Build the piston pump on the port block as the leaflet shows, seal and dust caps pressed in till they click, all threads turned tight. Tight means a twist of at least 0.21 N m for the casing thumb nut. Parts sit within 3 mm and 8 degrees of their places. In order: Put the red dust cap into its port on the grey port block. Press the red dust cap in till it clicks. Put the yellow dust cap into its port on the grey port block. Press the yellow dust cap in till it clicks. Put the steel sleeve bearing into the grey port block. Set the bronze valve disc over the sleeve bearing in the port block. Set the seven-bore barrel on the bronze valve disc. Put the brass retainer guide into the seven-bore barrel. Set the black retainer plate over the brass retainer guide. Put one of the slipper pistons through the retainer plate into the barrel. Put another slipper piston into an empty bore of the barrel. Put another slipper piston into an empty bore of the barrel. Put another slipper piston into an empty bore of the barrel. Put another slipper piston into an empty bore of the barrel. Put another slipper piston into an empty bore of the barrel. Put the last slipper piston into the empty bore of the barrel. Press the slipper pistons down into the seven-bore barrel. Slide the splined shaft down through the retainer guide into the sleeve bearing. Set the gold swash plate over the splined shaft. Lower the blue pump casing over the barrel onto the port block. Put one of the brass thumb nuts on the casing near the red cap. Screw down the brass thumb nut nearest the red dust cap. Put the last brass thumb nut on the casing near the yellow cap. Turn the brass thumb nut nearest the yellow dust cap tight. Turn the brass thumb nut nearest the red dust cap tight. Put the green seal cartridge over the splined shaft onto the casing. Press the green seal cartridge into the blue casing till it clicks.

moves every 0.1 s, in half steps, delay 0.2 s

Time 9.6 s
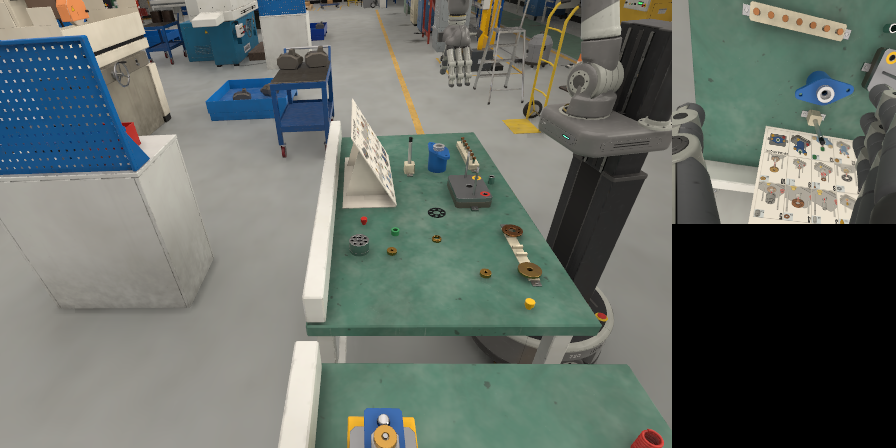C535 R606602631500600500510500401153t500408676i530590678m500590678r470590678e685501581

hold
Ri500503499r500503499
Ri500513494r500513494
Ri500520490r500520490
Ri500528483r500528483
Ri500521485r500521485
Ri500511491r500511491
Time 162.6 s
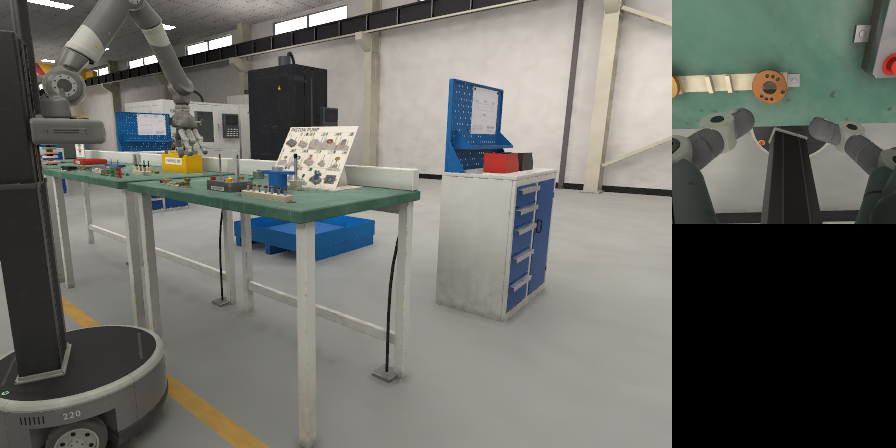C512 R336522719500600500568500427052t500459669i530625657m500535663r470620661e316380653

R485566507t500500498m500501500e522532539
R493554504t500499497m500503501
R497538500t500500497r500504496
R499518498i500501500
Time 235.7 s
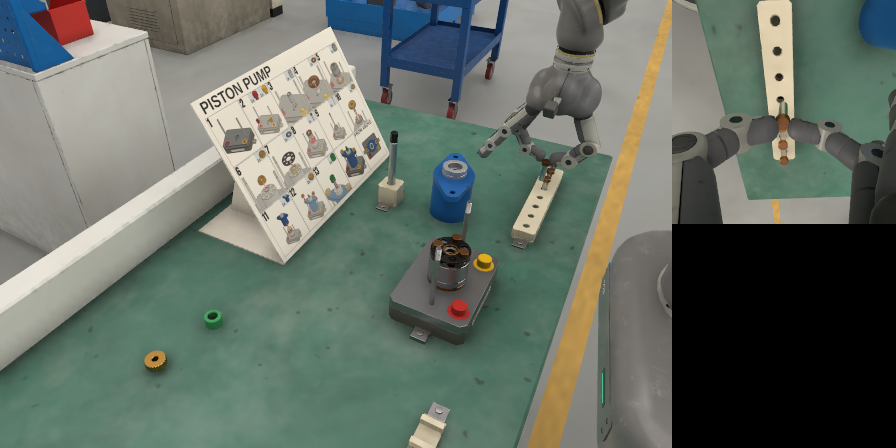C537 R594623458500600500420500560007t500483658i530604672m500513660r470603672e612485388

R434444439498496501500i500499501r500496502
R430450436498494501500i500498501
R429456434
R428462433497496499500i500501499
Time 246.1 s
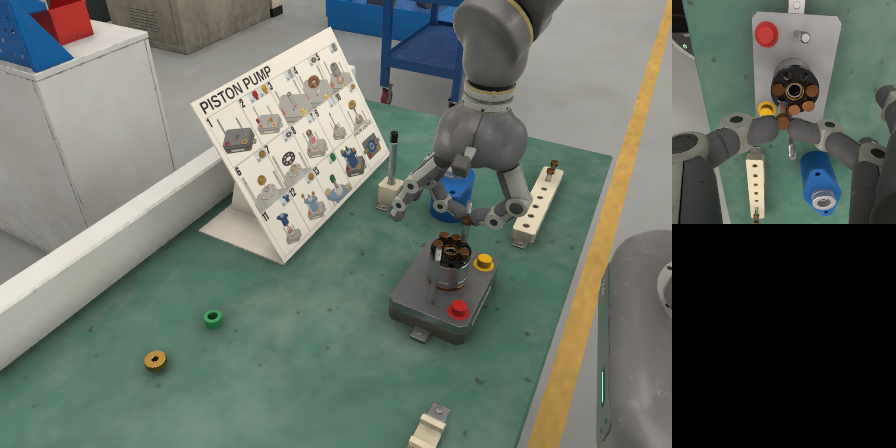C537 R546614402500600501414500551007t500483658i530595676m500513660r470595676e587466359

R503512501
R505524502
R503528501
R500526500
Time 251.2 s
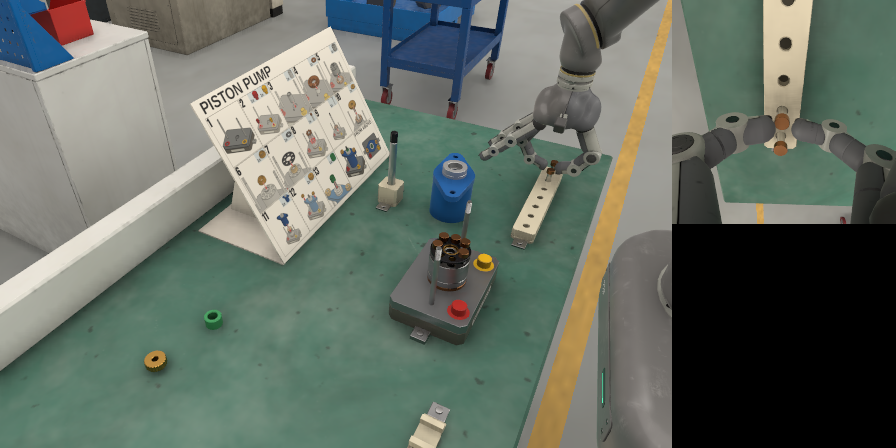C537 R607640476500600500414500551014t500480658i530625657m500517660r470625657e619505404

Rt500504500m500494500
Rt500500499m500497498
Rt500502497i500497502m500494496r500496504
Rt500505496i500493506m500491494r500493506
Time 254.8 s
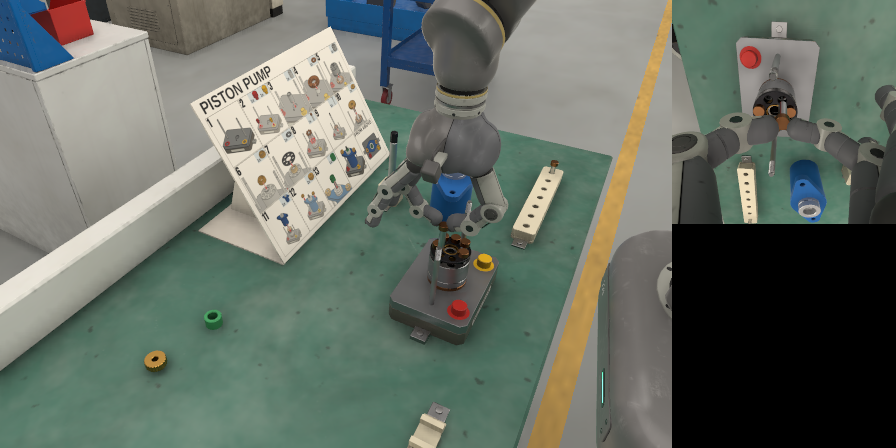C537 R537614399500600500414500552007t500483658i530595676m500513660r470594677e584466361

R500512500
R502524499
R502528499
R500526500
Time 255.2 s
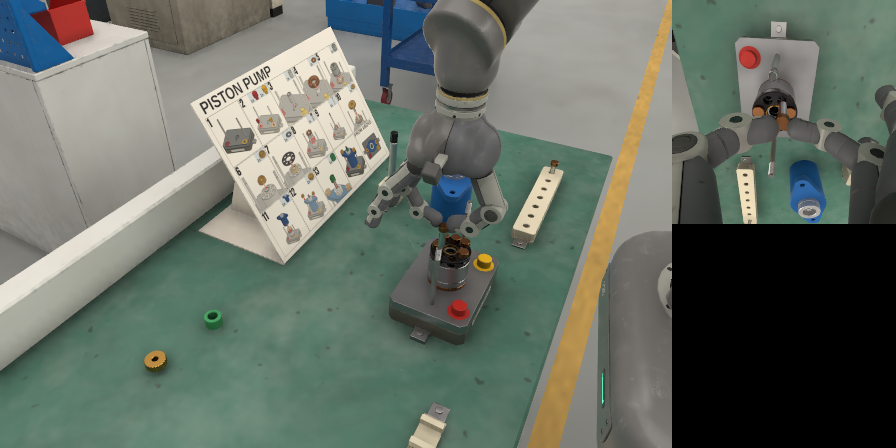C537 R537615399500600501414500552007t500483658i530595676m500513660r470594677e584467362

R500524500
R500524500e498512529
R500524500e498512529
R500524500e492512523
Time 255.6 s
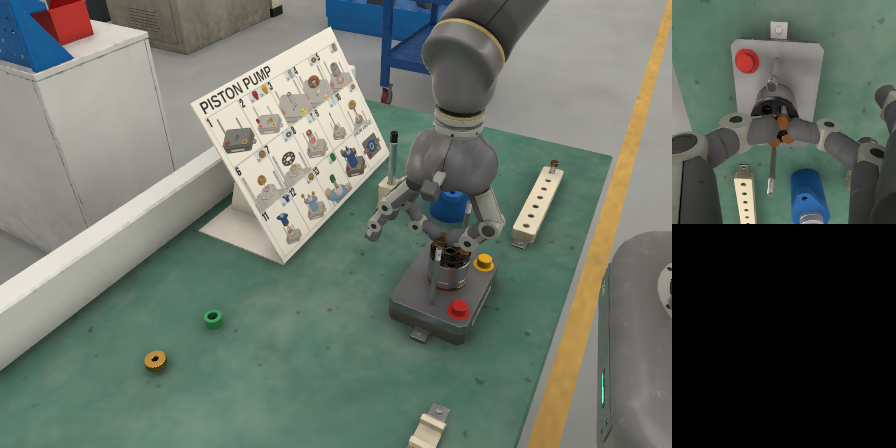C537 R537621399500600500414500552007t500483658i530595676m500513660r470594677e582469368

R500516500e493508513
Re496504505
hold
hold
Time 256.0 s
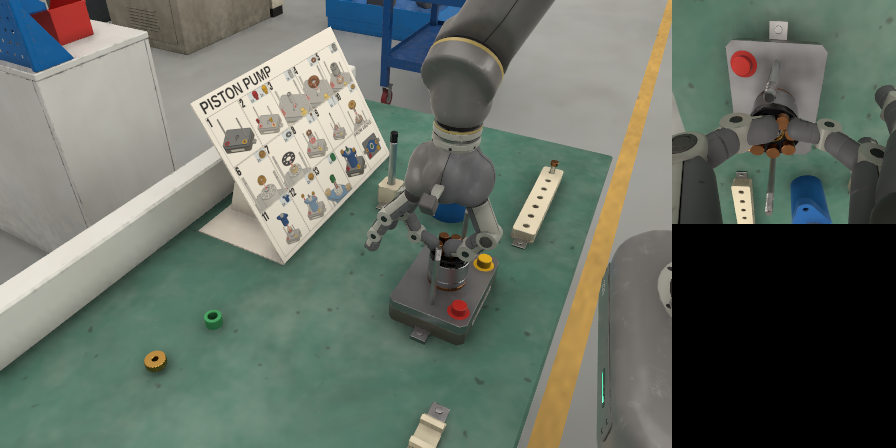C537 R537625399500600500414500552007t500483658i530595676m500513660r470594677e582471373

Rt500504498m500495498
Rt500501500m500499500
Rt500498500m500501500
Rt500497500m500503500
Rt500496500m500504500
Rt500498500
Rm500503500
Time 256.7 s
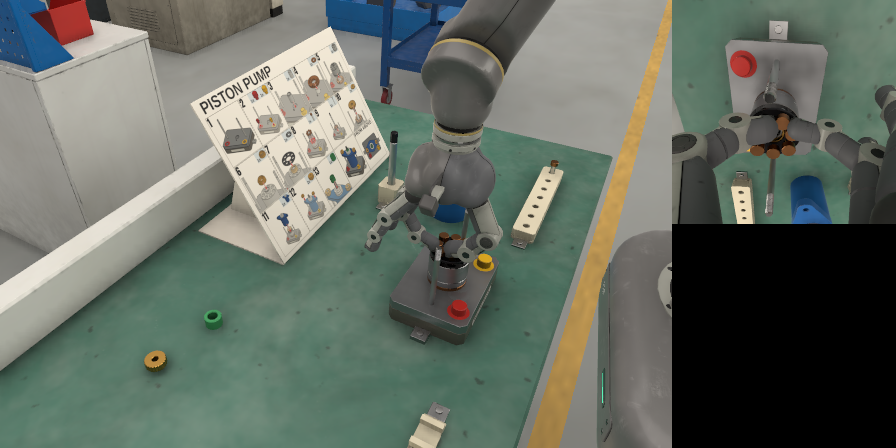C537 R537625399500600500414500552009t500482658i530595676m500514660r470594677e581471373

hold
hold
hold
R501484502
R505460504
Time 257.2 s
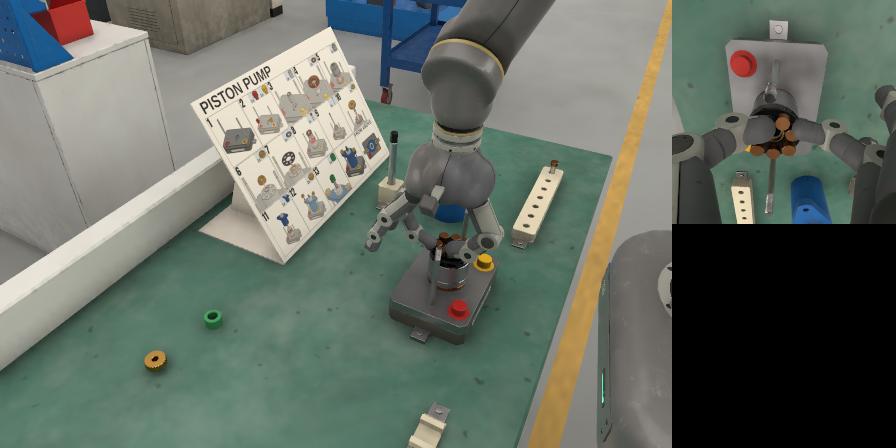C537 R537625399500600500414500552015t500480658i530595676m500518660r470594677e581471373

R518442520i500507497r500507497
R536440539i500518490r500517491
R555450561i500520488r500523486
R567468575i500518488r500519487
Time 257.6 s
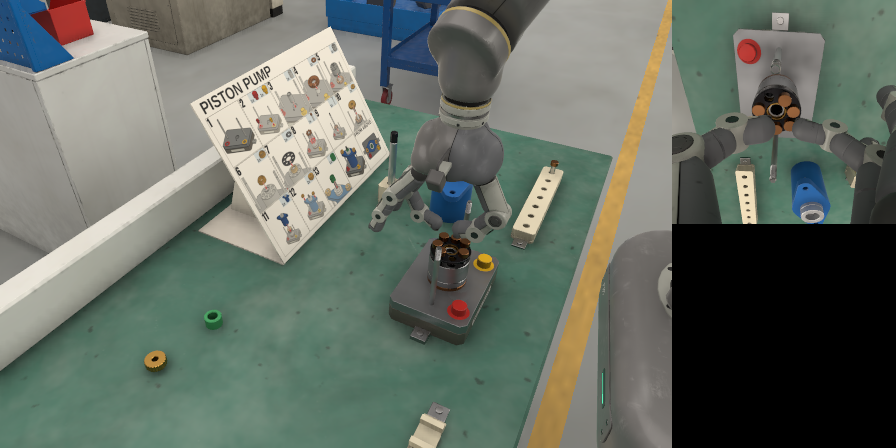C537 R540616402500600501414500551015t500480658i530599675m500518660r470598675e585468366

R573484581t500501500i500513491r500512491
R575496584i500509493r500508493
R575502584e541520541
R574508582i500503498r500503497
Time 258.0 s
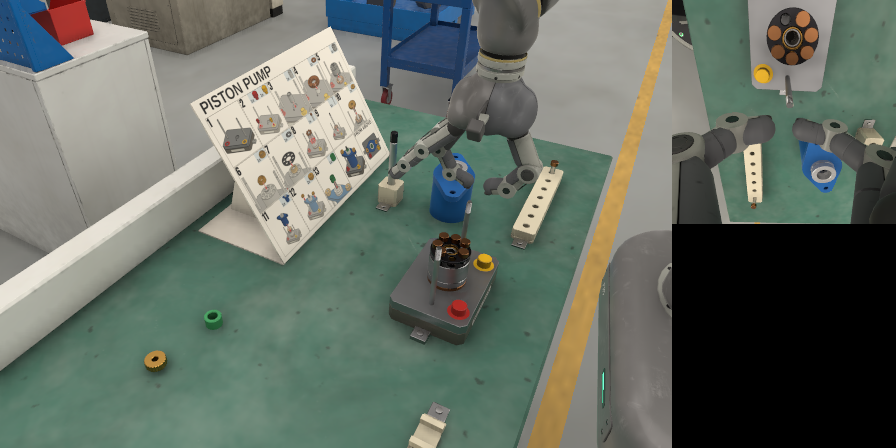C537 R555610418500600500414500551015t500480658i530621660m500518660r470620661e592467363

R572512583r500502498
R571516582
R571520582
R573522581i500501499
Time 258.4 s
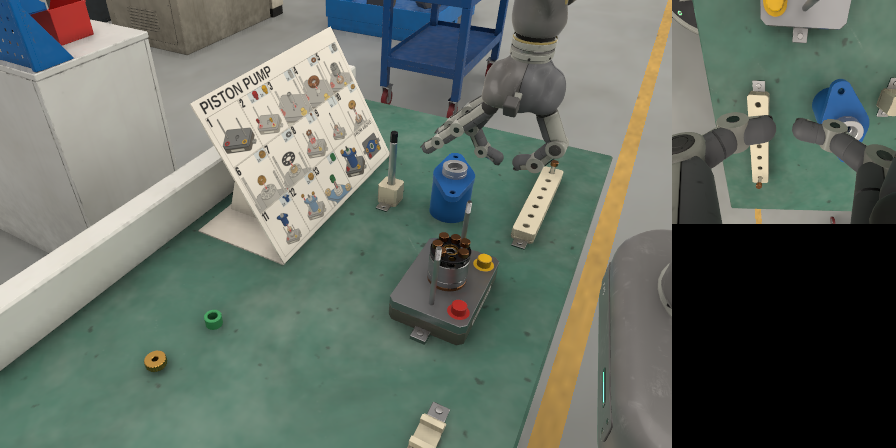C537 R571612437500600500414500551014t500480658i530624658m500518660r470624657e601472373

R573524581e541544548
R570526580
R570528580i500502498
R570530580
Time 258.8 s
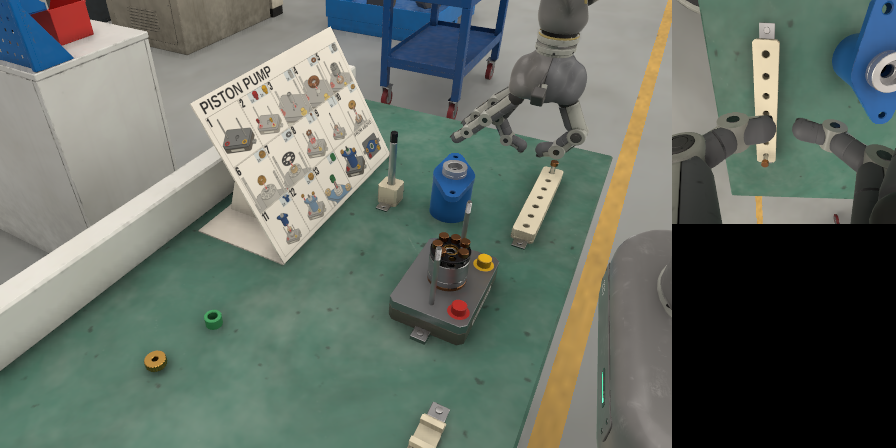C537 R587617455500600500414500552014t500480658i530623658m500518660r470624657e610481384

R569534578
R568538576
R558540566e528562542
R542540550
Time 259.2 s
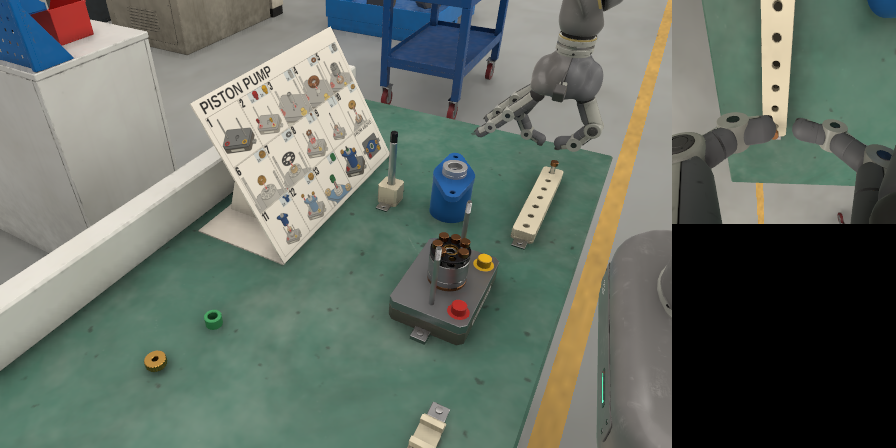C537 R602624472500600500414500552014t500480658i530623659m500518660r470624657e617493395

R527528531
R510512513
hold
hold
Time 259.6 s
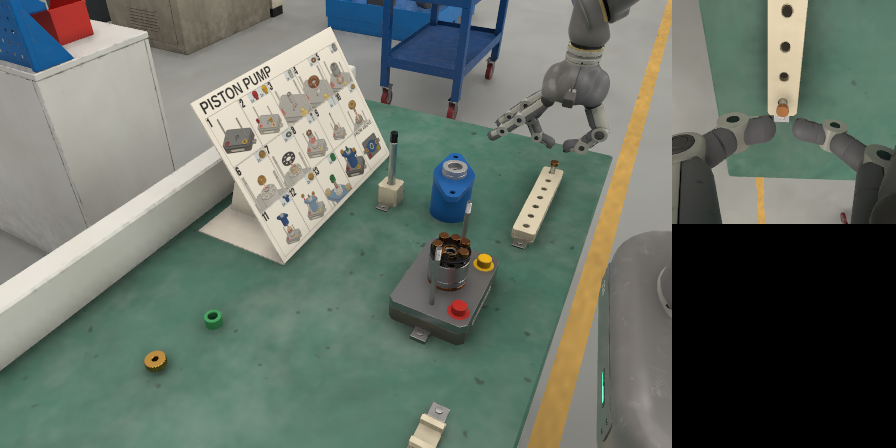C537 R611632482500600500414500552014t500480658i530623659m500518660r470624657e622505402

hold
hold
R501518502500498500500
R503536505498498501500
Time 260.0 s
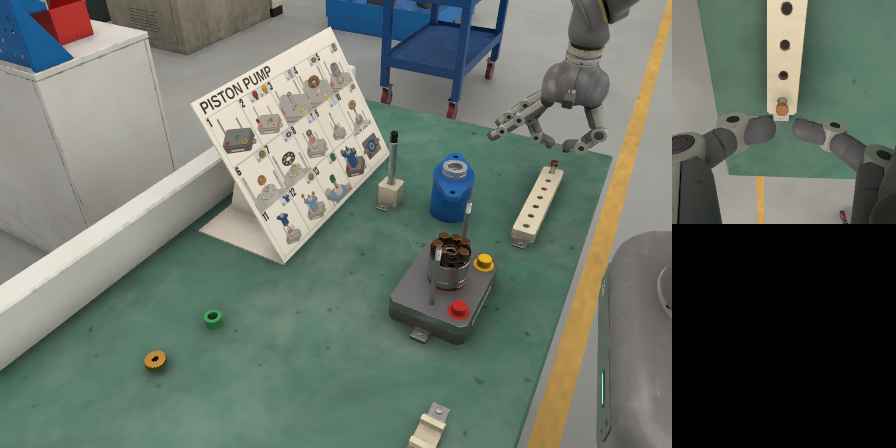C537 R610632482500600500414500552014t500480658i530623659m500518660r470624657e622505402

R503542505
R504534503
R502516499
R499504498
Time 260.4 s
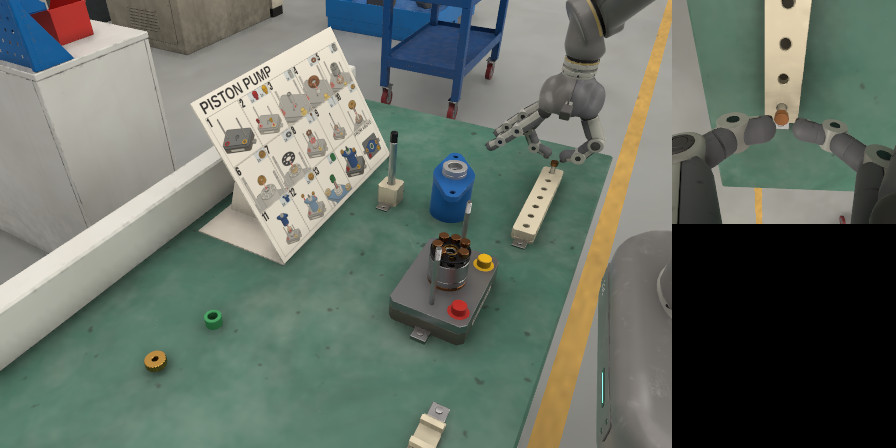C537 R611639483500600499414500551014t500480658i530623659m500518660r470624657e622509405

hold
hold
Rt500504500i500502498m500496500
Rt500505500m500495500
Rm500495500
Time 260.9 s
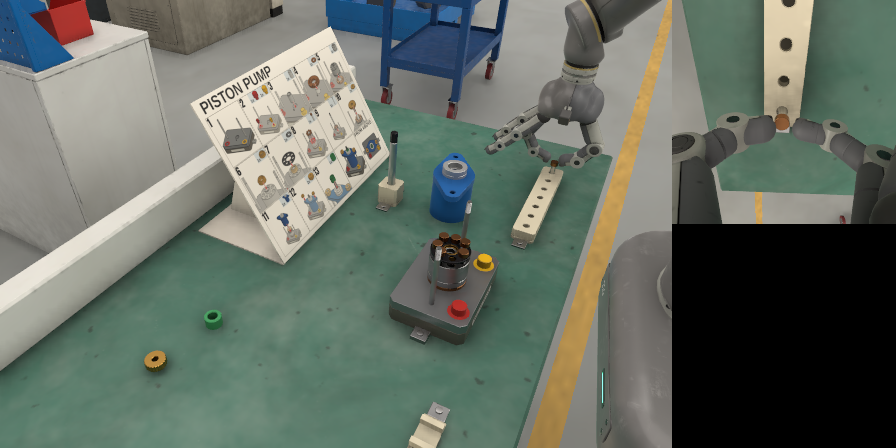C537 R611640483500600500414500551014t500480658i530623659m500518660r470624657e622510406

Rt500504500m500495500
Rt500500499m500498499
Rt500502497i500500499m500494496r500496503
Rt500504496i500496503m500491494r500493506
Rt500506496i500493506m500490494r500492506
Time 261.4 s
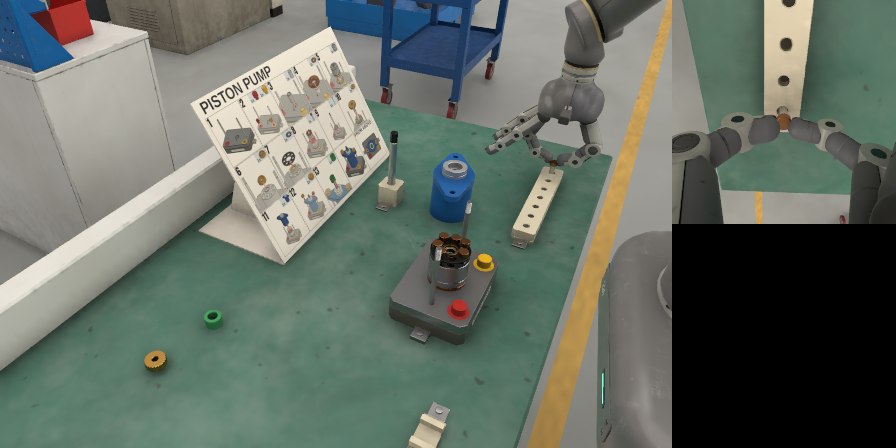C537 R611640483500600500414500551007t500484659i530622659m500514661r470624657e622510406

R500496500t500507496i500494505r500492506
R500480500i500495503r500492506
R499464498i500495503r500492505
R495462491r500492505
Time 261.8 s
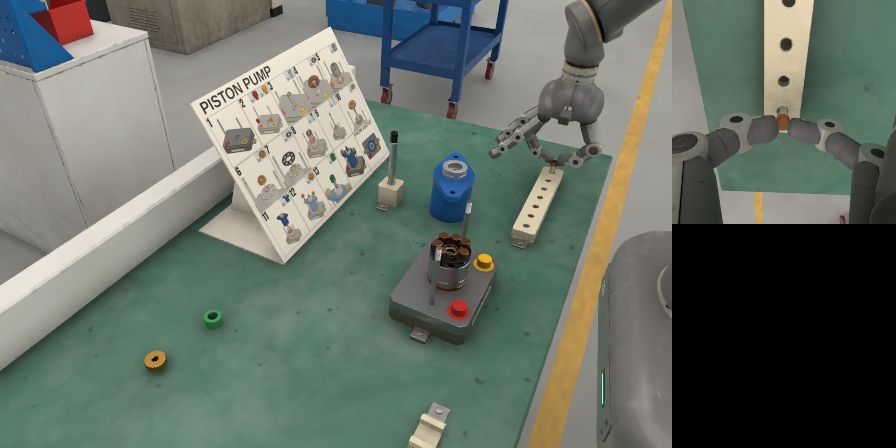C537 R611640483500600500414500551007t500483658i530614666m500513660r470616663e622510406

R486464483i500501499r500492505
R467462461r500493504
R451458441r500493504e486440459
R441456428r500493504e481436453
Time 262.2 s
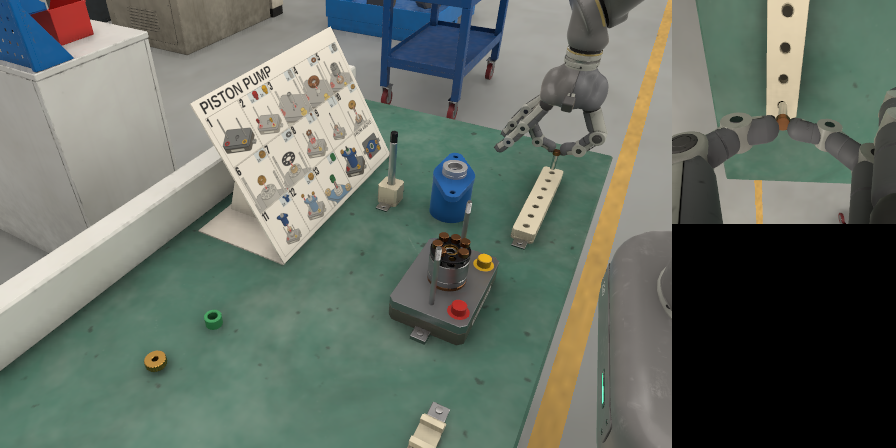C537 R610632481500600500414500551007t500483658i530603673m500513660r470607670e621504402

R439458424r500494503e474438450
R437458425r500494503e472440449
R436458423e469444449
R436460423e468446447
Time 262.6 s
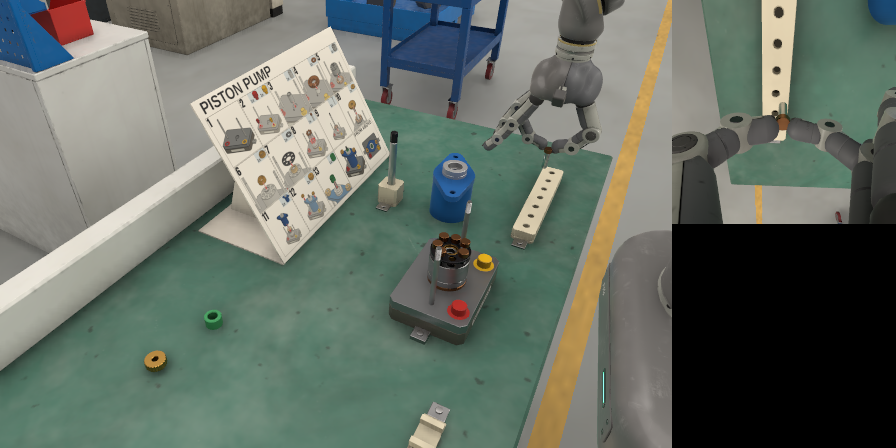C537 R598623466500600501414500551007t500483658i530602674m500513660r470598674e617491392

R436462423e465452446
R436462423e464454444
R436464423e463458443
R435466422500500500500e462462441
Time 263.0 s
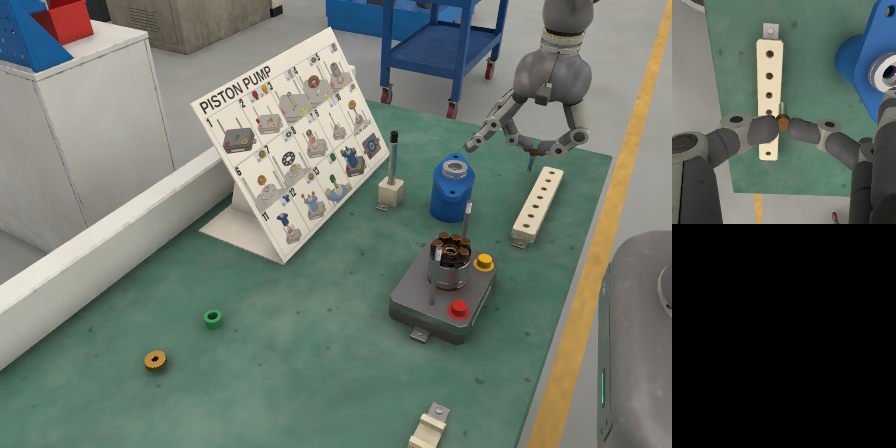C537 R584614449500600501414500551007t500483658i530602674m500513660r470595676e609478380

R435470422
R435472422
R433474421
R433478421
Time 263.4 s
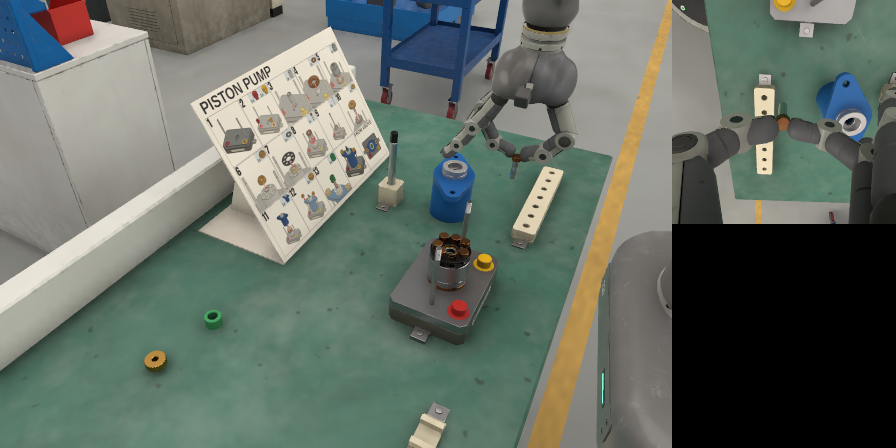C537 R570607432501600501414500551007t500483658i530602674m500513660r470595676e600469366

R433484418
R433494418
R434506423
R441526432
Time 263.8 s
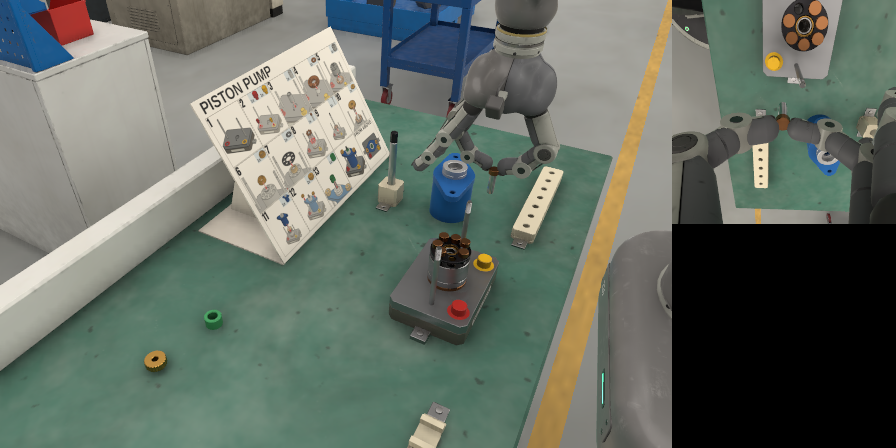C537 R556602414501600501414500551007t500483658i530602674m500513660r470595676e590464352

R453542444
R469552465e505514559
R484550484
R494532494
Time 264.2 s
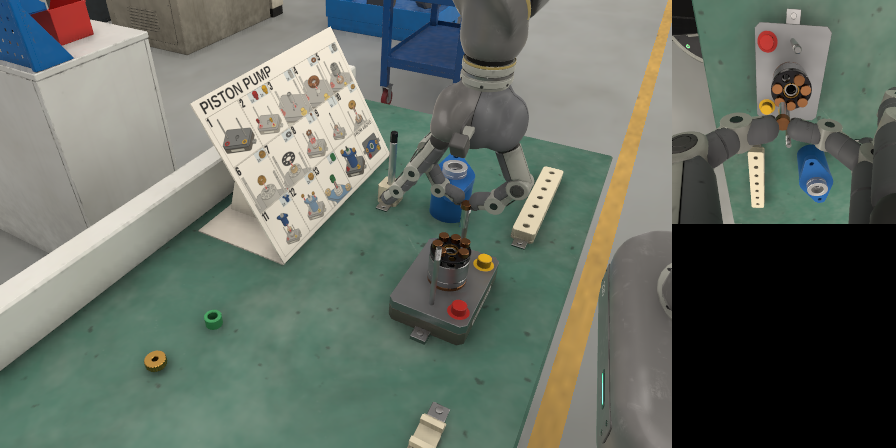C537 R543607399501600501414500551007t500483658i530602674m500513660r470595676e586463350

hold
hold
hold
R501512502
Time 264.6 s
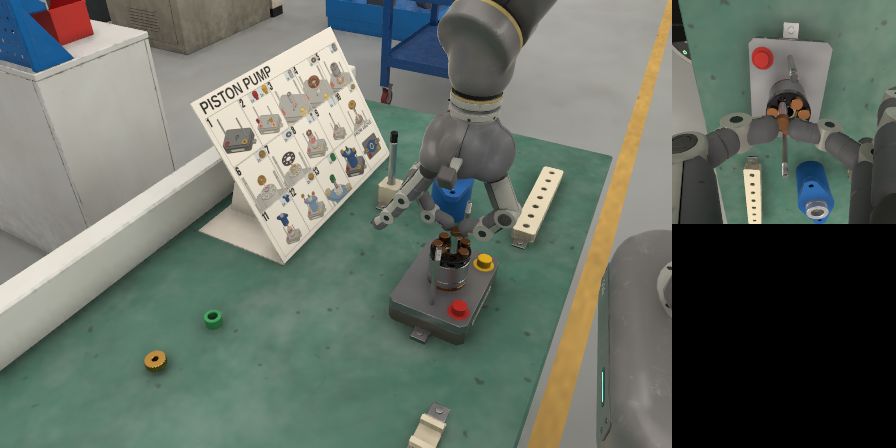C537 R541614396500600500414500551007t500483658i530602674m500513660r470595676e586466359

R501524502
R501528502
R500524500
R500524500
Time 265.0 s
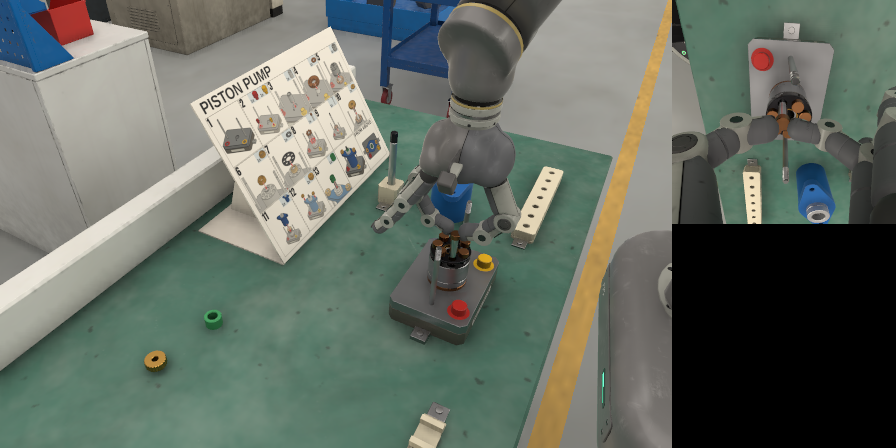C537 R541617397500600500414500551007t500483658i530602674m500513660r470595676e586467362

R500524500
R500524500
R500524500
R500516500
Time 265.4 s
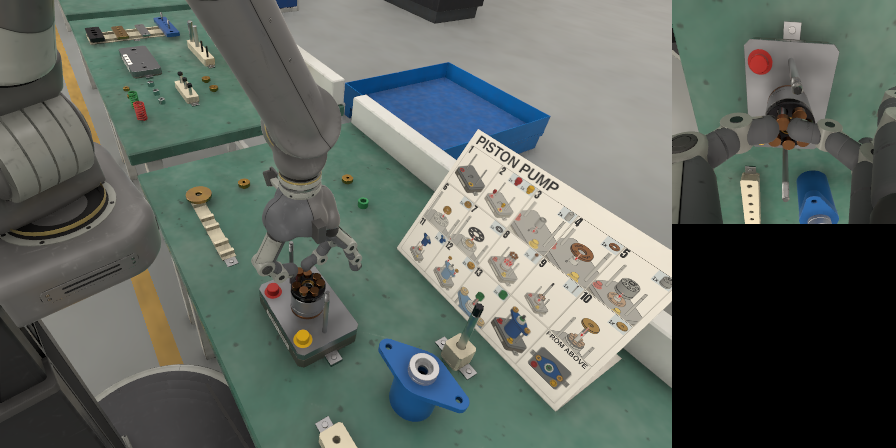C542 R495636371500600500585500552007t500483658i530602674m500513660r470595676e449483346

hold
hold
R500500500
hold
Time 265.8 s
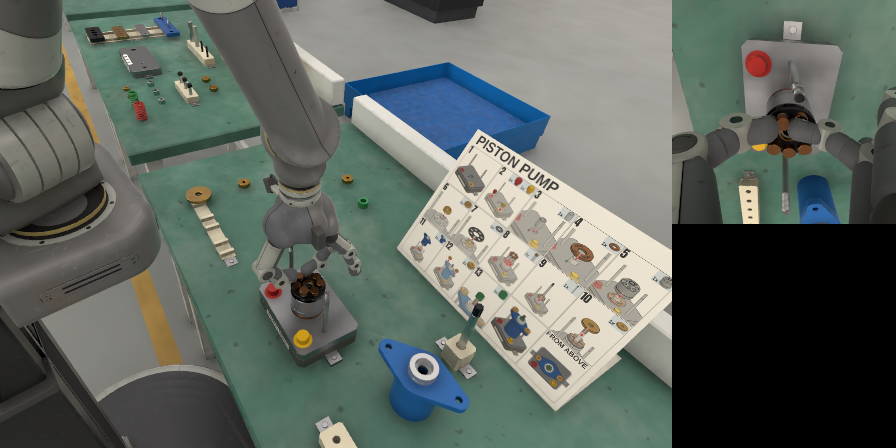C542 R495639371501600500585500552007t500483658i530602674m500514660r470595676e452484346

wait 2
Rt500506497m500492497
Rt500502499i500502499m500497499
R500502500t500499500i500501500m500501500
Rt500498500m500502500
Rt500497500m500504500
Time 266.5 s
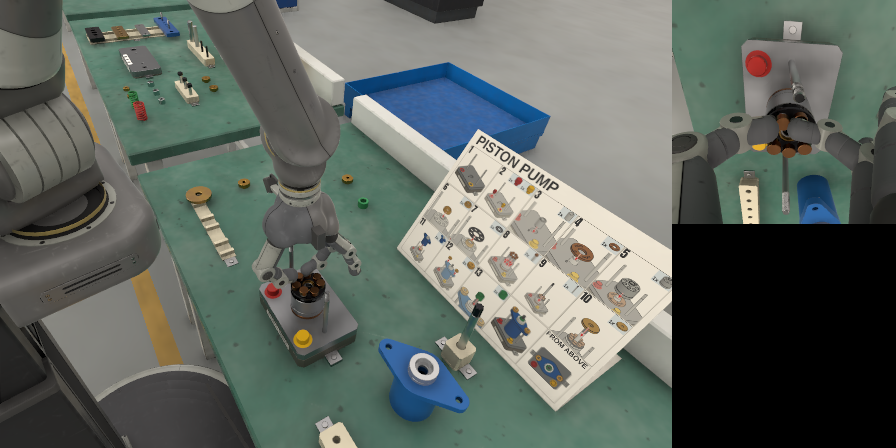C542 R495639371501600500585500552007t500483658i530602674m500513660r470595676e451484346

R500502500t500497500i500499500
Ri500504498r500505497
Rt500497501i500503499
Ri500501500m500502501r500505498
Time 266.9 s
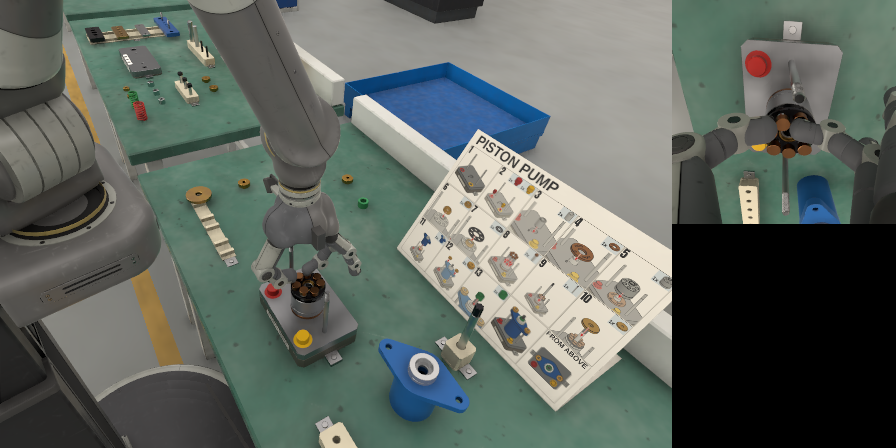C542 R495639371501600500585500552012t500481657i530602674m500516659r470595676e452484346

Ri500501499m500503501
R500500500
R505488503t500498501
R510474506m500502501
